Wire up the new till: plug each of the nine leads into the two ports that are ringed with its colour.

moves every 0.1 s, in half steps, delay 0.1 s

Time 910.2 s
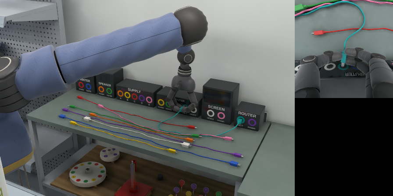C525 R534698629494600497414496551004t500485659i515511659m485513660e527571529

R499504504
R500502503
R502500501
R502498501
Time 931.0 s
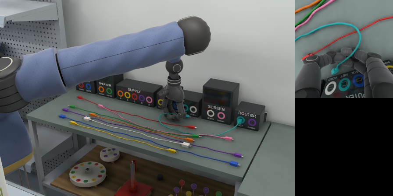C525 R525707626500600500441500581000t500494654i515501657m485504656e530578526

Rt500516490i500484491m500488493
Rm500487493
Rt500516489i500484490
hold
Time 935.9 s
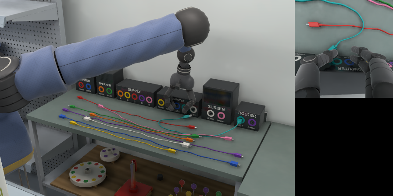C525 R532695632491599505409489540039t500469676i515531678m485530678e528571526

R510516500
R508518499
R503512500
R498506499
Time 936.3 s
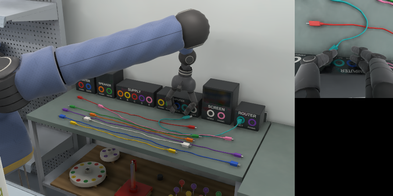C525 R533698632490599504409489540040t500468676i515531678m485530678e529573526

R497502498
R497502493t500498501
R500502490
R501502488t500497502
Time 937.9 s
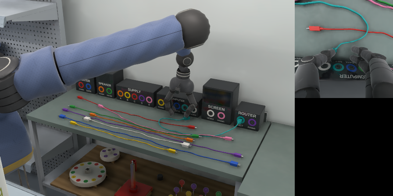C525 R531699629493600504409492540047t500461678i515531678m485530678e529572524

R460520484t500515500
R459520486t500521496
R465510490t500513495
R476494493t500498498
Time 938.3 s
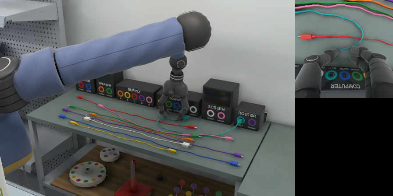C525 R524702626492600504409491540034t500474678i515531678m485530678e530574522

Rt500491500
R496490499t500491501
R497486500
R497480500
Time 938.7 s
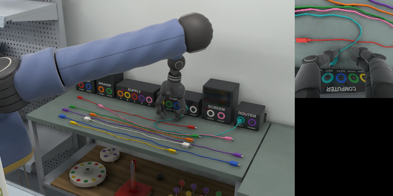C525 R521701625490599504409490540037t500470676i515531678m485530678e530574520

R497476500t500499500e497488500
R497482500
hold
hold
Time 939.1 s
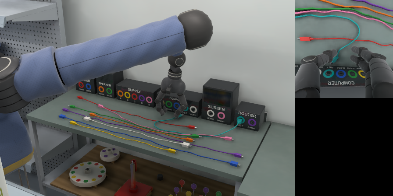C525 R521697626490599504409489540039t500468677i515531678m485530678e530571520

hold
R508500506498510496500t500490492i500507487m500508487
R520504514496520492500t500494487i500504482m500504482
R523508519497526491500t500498484i500502485m500502485
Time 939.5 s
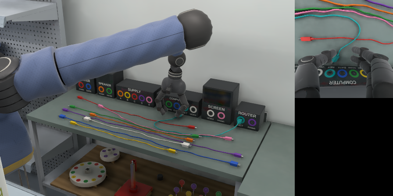C525 R523698627492600504411491544045t500464672i515532671m485532671e530571521

R523508519497526491500t500505489i500495493m500494493
R525506517494526491500i500491498m500491498
R525504517494524491500t500504499i500489500m500489500
R515502510496514495500t500505500i500495500m500495500
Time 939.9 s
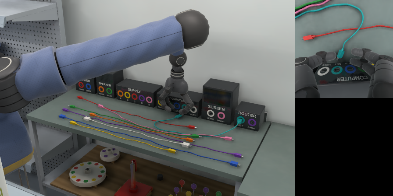C525 R529700630498600501421498561036t500468658i515527660m485526660e528573527

R502500504t500506500i500496500m500496500
Rt500506500
hold
Rt500504500
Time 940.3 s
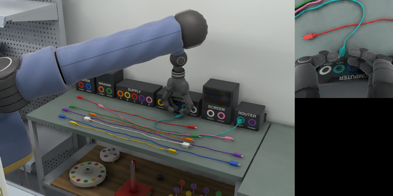C525 R530700631500600500423500564024t500474659i515522660m485521660e528574530

Rt500501499i500498499m500498499
Rt500505497i500495498m500495498
Rt500501500i500499500m500499500
Ri500501501m500502501
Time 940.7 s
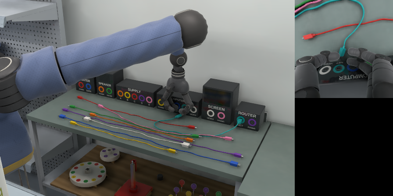C525 R530700631500600500423500564017t500478657i515519659m485518659e528574530

hold
R497496498500500497500t500496501i500505501m500505501
R495498497491500489500e486488534
R493498495483498479500i500503500
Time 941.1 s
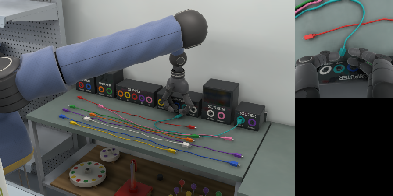C525 R530700631501600499423502564023t500476659i515522660m485522660e528573530

R491498496478496472500m500501500
R493498493478496472500
R493502493479498473500
R496508492483498479500e460484575
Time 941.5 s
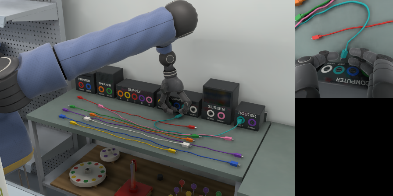C525 R530701629519597485424524560027t500474659i515524660m485524660e522569543

R495512497489498488500e467484558
R496514499e480494535
R498516499e493506517
R500514497
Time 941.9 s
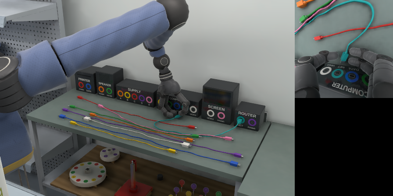C525 R530704628527594479425534557027t500474659i515524660m485524660e516565554

R497506500
hold
hold
Rt500506500i500496501m500496501
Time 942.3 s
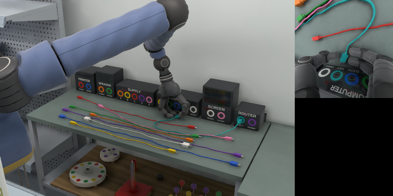C525 R530705629526594479425534557026t500474659i515523660m485523660e515566555

hold
Rt500505500i500496500m500495500
Rt500503500i500495500m500495500
Rt500503500i500495500m500495500
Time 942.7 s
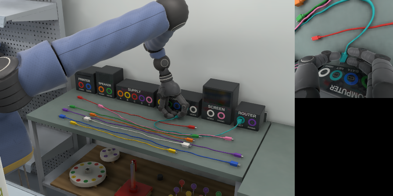C525 R530706629526594480425533557016t500480659i515519660m485518660e516566555

Rt500503500i500495500m500495500
R497500498500500497500t500504500i500495500m500495500
Rt500499500i500495500m500499500
Rt500499499i500495500
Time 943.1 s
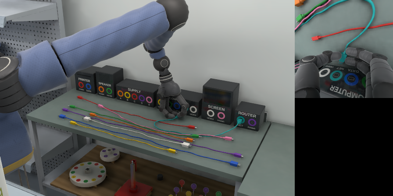C525 R530706629527594480426534557009t500482660i515513660m485514661e515566555

Ri500495500
Rt500506497i500497498m500496498
Rt500515492i500491493m500489494
Rt500522486i500485489m500483490
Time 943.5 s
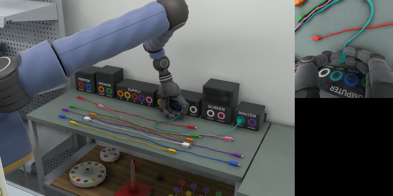C525 R530706629527594480426534557007t500482659i515510661m485513660e515566555

Rt500524484i500482488m500481489
Rt500525483m500480489
Ri500481488
hold
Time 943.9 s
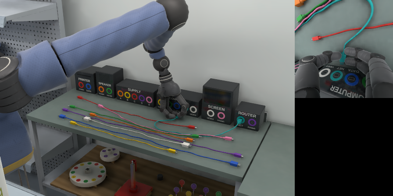C525 R530706629527594479426534558006t500483659i515510660m485513660e515566555

hold
hold
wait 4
R497498500
R497492498500498503500
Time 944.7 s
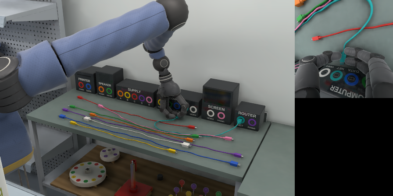C525 R530706629528594480426534558006t500483660i515510661m485513660e515566555

R496484495504496508500
R494478491510494514500
R493472485515490520500t500525483i500481487m500477487
R491470484518486527500
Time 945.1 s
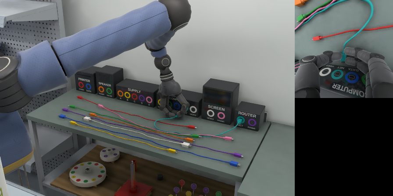C525 R529704628523596483423529557005t500484659i515509661m485514661e518565549

R491472482518484530500
R489478485516486526500
R491482489512490518500
R493488495508494513500e517522461
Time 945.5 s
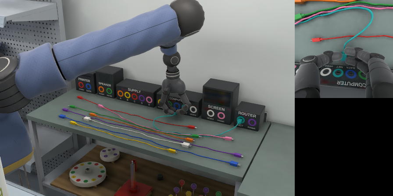C525 R527699625506600497414507550005t500484659i515510661m485515662e526565529

R495494497e511522481
hold
hold
hold
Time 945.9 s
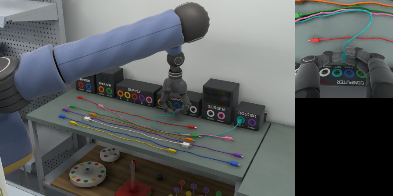C525 R526698624500600500412500548005t500484659i515510661m485515662e528567524

hold
R502496494511500495500
R507494490522500493500
R509492487527500492500
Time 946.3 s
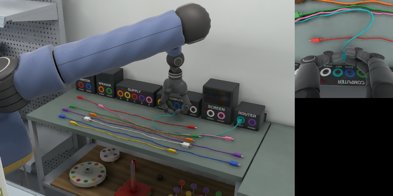C525 R527698624502600505412499548005t500484659i515510661m485515662e529567521

R510492490528500491500
R509492491528498491500
R507494493527498492500
R503494495518500495500
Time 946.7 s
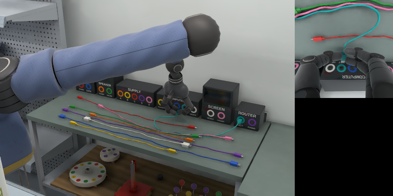C525 R530697622508597525412495547005t500484659i515510661m485515662e532571503

R500496497
hold
hold
hold
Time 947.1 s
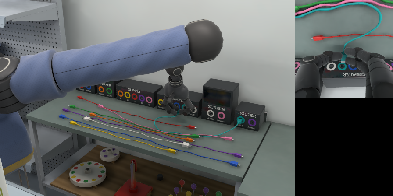C525 R530696622509595530412494547005t500484659i515510661m485515662e533573496

hold
hold
R498496499
hold
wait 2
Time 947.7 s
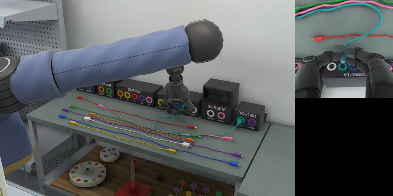C525 R530696622509595530412494547005t500484659i515510661m485515662e533573496

R503498509e499498512
R508498520
R511498527
R509500526
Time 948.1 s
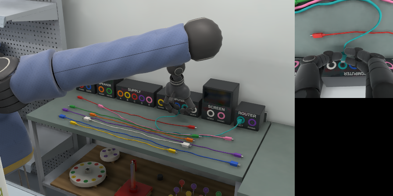C525 R532697624509595530412494547005t500484659i515510661m485515662e533572498

R508498520
R505498513
R503500509
R501502508
